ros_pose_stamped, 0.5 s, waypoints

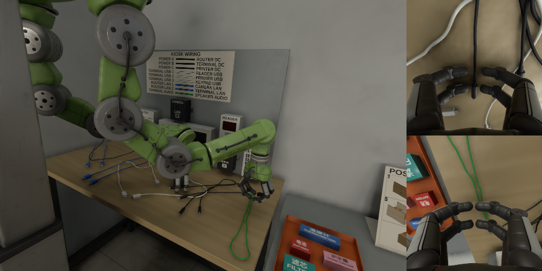R 414 -453 924, 5 0 -100, 17 99 0, 3, tips 19 -9 131, 18 10 130, -18 9 131, -18 -9 130. L 412 -124 848, -3 4 -100, -74 -67 0, 20, tips 19 18 130, 18 -18 130, -18 -19 131, -18 18 131. Base. Camera -247 -581 1336, 85 46 -28, 49 -87 6
right_pose: {position: {x: 0.4141, y: -0.4531, z: 0.9235}, orientation: {x: 0.086, y: 0.996, z: 0.000, w: 0.023}}
right_gripper: {position: 0.0030}
right_thumb: {thumb_x: 0.0187, thumb_y: -0.0093, thumb_z: 0.1307}
right_index: {index_x: 0.0184, index_y: 0.0096, index_z: 0.1301}
right_middle: {middle_x: -0.0184, middle_y: 0.0095, middle_z: 0.1306}
right_ring: {ring_x: -0.0184, ring_y: -0.0094, ring_z: 0.1305}
left_pose: {position: {x: 0.4115, y: -0.1244, z: 0.8476}, orientation: {x: -0.914, y: 0.406, z: 0.021, w: 0.012}}
left_gripper: {position: 0.0202}
left_thumb: {thumb_x: 0.0185, thumb_y: 0.0181, thumb_z: 0.1298}
left_index: {index_x: 0.0184, index_y: -0.0181, index_z: 0.1299}
left_middle: {middle_x: -0.0184, middle_y: -0.0186, middle_z: 0.1306}
left_ring: {ring_x: -0.0184, ring_y: 0.0185, ring_z: 0.1307}
base: {forward: 0.0000, left: 0.0000, turn_left: 0.000}

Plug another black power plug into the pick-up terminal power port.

right_pose: {position: {x: 0.4142, y: -0.4532, z: 0.9233}, orientation: {x: 0.086, y: 0.996, z: 0.000, w: 0.023}}
right_gripper: {position: 0.0026}
right_thumb: {thumb_x: 0.0187, thumb_y: -0.0096, thumb_z: 0.1304}
right_index: {index_x: 0.0184, index_y: 0.0099, index_z: 0.1303}
right_middle: {middle_x: -0.0184, middle_y: 0.0090, middle_z: 0.1303}
right_ring: {ring_x: -0.0184, ring_y: -0.0097, ring_z: 0.1303}
left_pose: {position: {x: 0.4108, y: -0.1235, z: 0.8460}, orientation: {x: -0.915, y: 0.402, z: 0.023, w: 0.012}}
left_gripper: {position: 0.0106}
left_thumb: {thumb_x: 0.0185, thumb_y: 0.0119, thumb_z: 0.1307}
left_index: {index_x: 0.0184, index_y: -0.0141, index_z: 0.1307}
left_middle: {middle_x: -0.0184, middle_y: -0.0136, middle_z: 0.1306}
left_ring: {ring_x: -0.0184, ring_y: 0.0135, ring_z: 0.1306}
